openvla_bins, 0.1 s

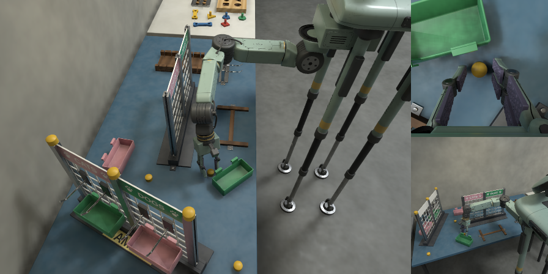R 18 121 1094, 11 82 57, -91 31 -26, 44. Base. Camera 931, 0 -66 -75

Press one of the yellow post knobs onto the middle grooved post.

128 129 128 128 128 128 93 128 128 128
